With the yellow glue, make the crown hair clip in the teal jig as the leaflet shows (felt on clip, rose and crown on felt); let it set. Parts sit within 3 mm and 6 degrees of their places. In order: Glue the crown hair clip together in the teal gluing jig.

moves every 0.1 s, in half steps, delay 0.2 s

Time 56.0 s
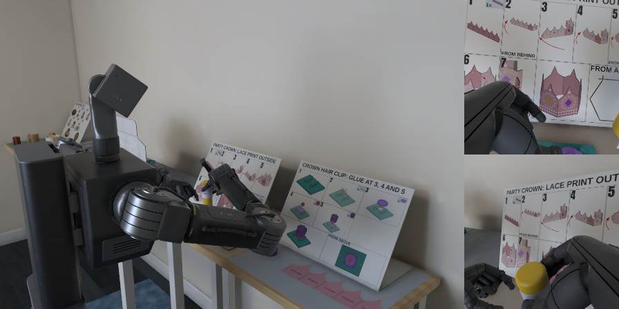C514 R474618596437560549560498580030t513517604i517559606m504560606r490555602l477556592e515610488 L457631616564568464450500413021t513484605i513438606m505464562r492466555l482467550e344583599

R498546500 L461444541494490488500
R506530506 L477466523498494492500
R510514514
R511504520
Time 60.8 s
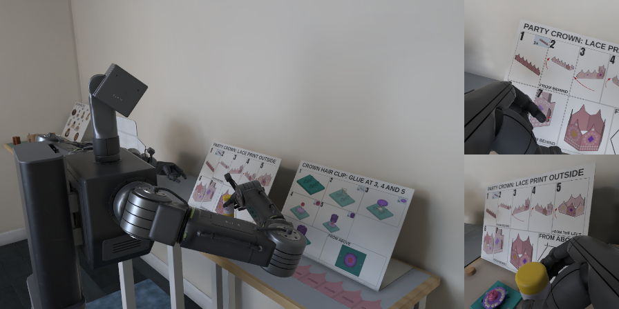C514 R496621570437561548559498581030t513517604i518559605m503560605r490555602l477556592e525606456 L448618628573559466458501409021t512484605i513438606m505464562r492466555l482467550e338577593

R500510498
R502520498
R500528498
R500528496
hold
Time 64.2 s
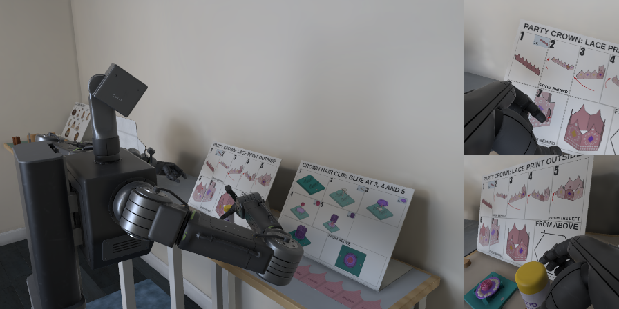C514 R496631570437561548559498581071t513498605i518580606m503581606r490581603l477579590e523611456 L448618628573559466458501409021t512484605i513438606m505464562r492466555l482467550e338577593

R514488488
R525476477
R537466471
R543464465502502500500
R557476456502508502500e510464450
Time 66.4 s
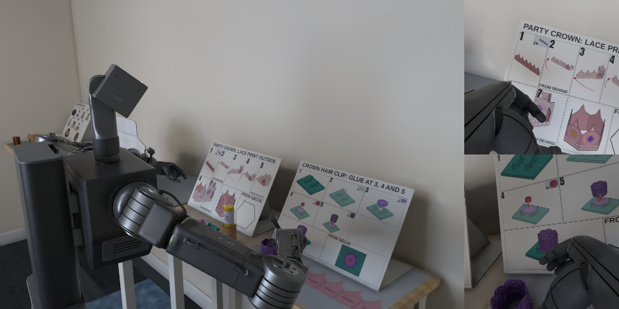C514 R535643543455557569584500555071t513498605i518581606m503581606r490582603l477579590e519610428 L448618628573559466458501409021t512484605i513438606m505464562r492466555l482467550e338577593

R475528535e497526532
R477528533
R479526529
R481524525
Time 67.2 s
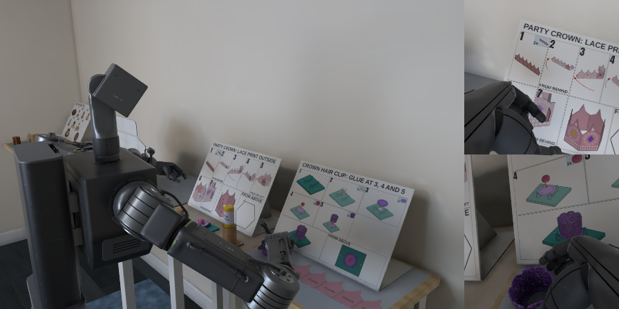C514 R529652553455557569584500555071t513498605i518581606m503581606r490582603l477579590e517620437 L448618628573559466458501409021t512484605i513438606m505464562r492466555l482467550e338577593

hold
Rt500505500i500496500m500495500r500496500l500494502
R500502496t500510500i500491500m500490500r500490500
Rt499511500i500490500m500489500r500489500l500495501
Rt499500500i500501500m500500499r500495500l499501500
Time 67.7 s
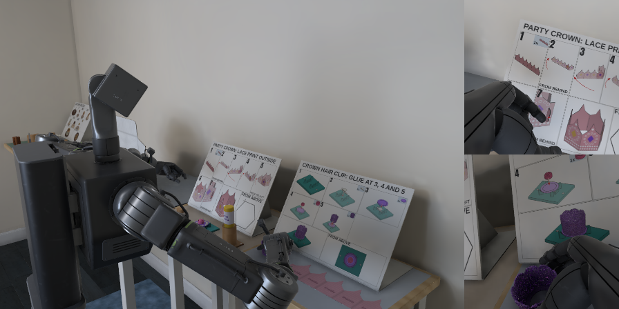C514 R528652554455557569584500555066t513500605i518578606m503579606r490579603l477575592e517620437 L448618628573559466458501409021t512484605i513438606m505464562r492466555l482467550e338577593

R500502498t500505500i500499500m500499500r500496500l499500499
Rt501510499i500496499m501498499
Rt501513499i500493499l500499499
Rt500511499i500494500m500496500r500498500l500499499
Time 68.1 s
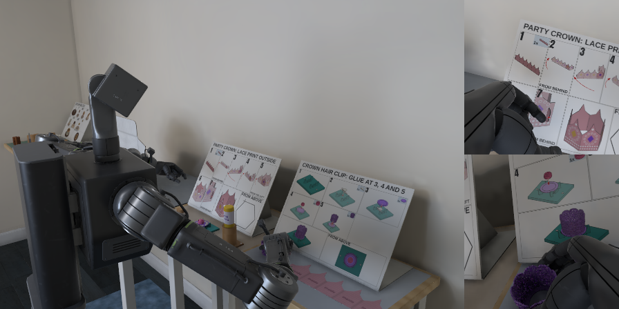C514 R528652553455557569584500555054t513507605i518574606m503573605r490571603l477571593e517620437 L448618628573559466458501409021t512484605i513438606m505464562r492466555l482467550e338577593

Rt500511499i500492500m500494500r500496500l500496500
Rr500496500
Ri500492499m500494499l500497500
Rt500511498
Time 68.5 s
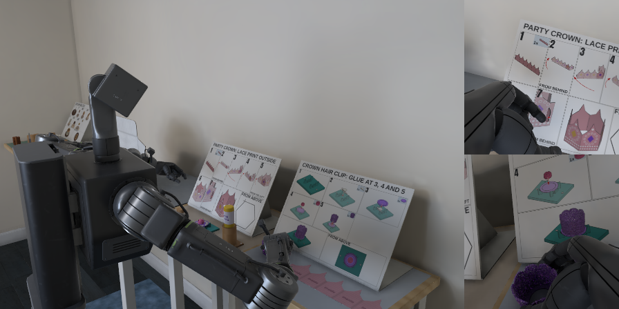C514 R528652553455557569584500555048t513511605i518571606m503571605r490567603l477568592e517620437 L448618628573559466458501409021t512484605i513438606m505464562r492466555l482467550e338577593

Rt500511499r500498499l500498500
Rt500508499i499496500m500497500
R498490498t500505500i500497500
R496472500t500503500i500498500m500498500
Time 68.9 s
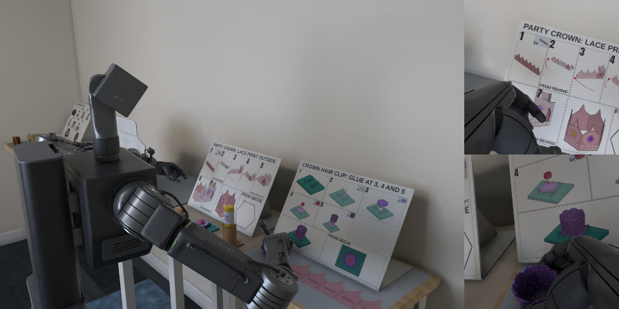C514 R528652553455557569584500555044t513512604i518569605m503569605r490565602l477566592e517620437 L448618628573559466458501409021t512484605i513438606m505464562r492466555l482467550e338577593

R488446508t500502500i500499500m500499500r499500500
R477422519t500501500
R461406531
R449398542t501500500i500500501e517484543
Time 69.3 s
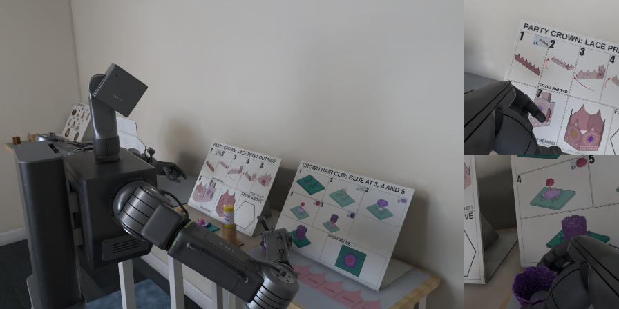C514 R527646554455557569584500555044t513512604i518569605m503568605r489565602l477565592e518618437 L448618628573559466458501409021t512484605i513438606m505464562r492466555l482467550e338577593

R440400548500502500500e518484557
R436402552
R430408554t500501500i500499499l500499500
R424412557502500500500t499501500
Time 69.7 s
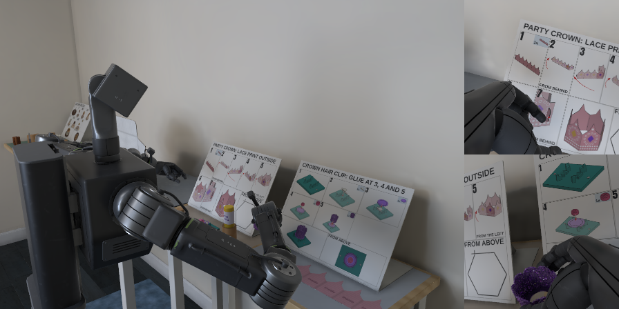C514 R517626564456558569584500554045t513511605i518569606m503568605r489565602l477565592e521616447 L448618628573559466458501409021t512484605i513438606m505464562r492466555l482467550e338577593

R418424561
R410438565e496484606
R404462567e484490609
R400492569500502500500e472502607
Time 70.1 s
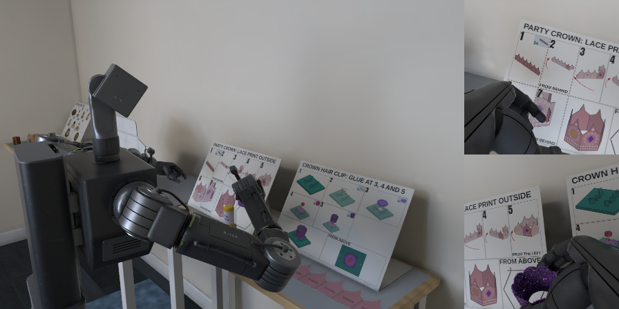C514 R505613574456557569584500554045t513511605i518569605m503568605r489565602l477564592e521614463 L448618628573559466458501409021t512484605i513438606m505464562r492466555l482467550e338577593

R402524567e457518597
R406550565e449530586
R414570561502502500500e444538570
R422584557t500501500
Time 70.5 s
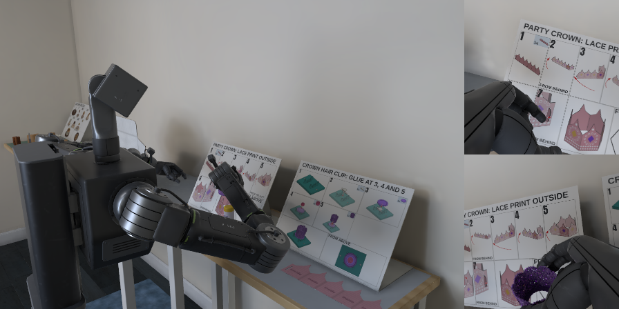C514 R488612587457558569585500553046t513510605i518569605m503568605r489565602l477564592e515617481 L448618628573559466458500409021t512484605i513438606m505464562r492466555l482467550e338577593

R432594552
R440600546
R451594538e447538528
R465582525500502500500e459528517
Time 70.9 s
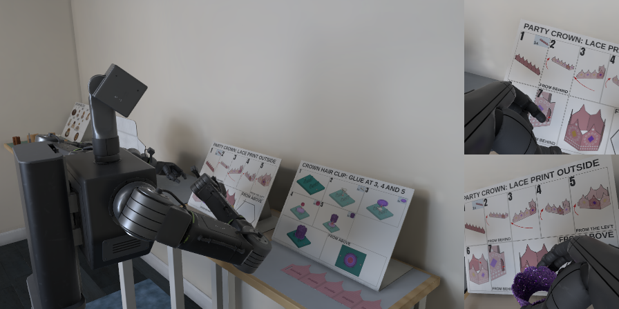C514 R474626598457557570585500552046t513510605i518569605m503568605r489565602l477564592e504626490 L448618628573559466458500409021t512484605i513438606m505464562r492466555l482467550e338577593

R480560513
R492534502
hold
hold
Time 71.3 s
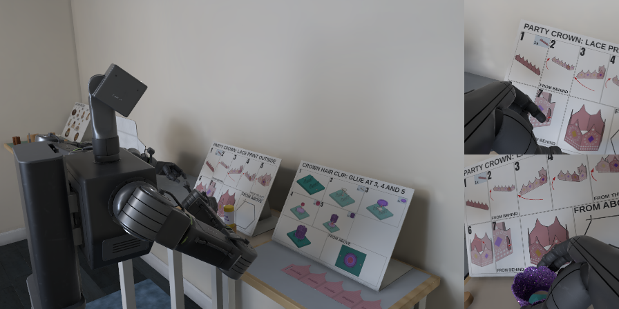C514 R468640603458557570586500552046t513510605i518569605m503568605r489565602l477564592e498630492 L448618628573559466458501409021t512484605i513438606m505464562r492466555l482467550e338577593

hold
R500508498498500496500
R500516498496500492500
R500522498496500492500
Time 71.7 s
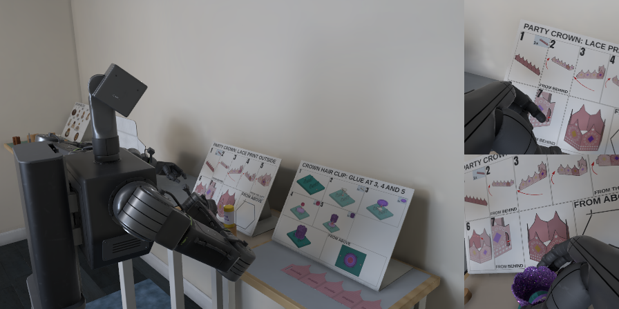C514 R468641603458558570586500552046t513510605i518569605m503568605r489565602l477564592e498630492 L448618628573559466458501409021t512484605i513438606m505464562r492466555l482467550e338577593

R500526498
R500526498498500498500
R498526498
hold
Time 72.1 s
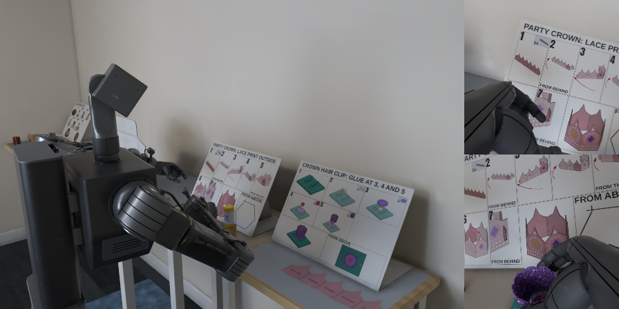C514 R469645603460561569586498552046t513510605i518569605m503568605r489565602l477564592e497631492 L448618628573559466458501409021t512484605i513438606m505464562r492466555l482467550e338577593

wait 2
Rt500501500
R500502498
Rt500499500i500501500m500501500l500501500
Rt500498500i500502500m500502500r500502500l500502500
Rt500497500i500503500m500503500r500503500l500503500
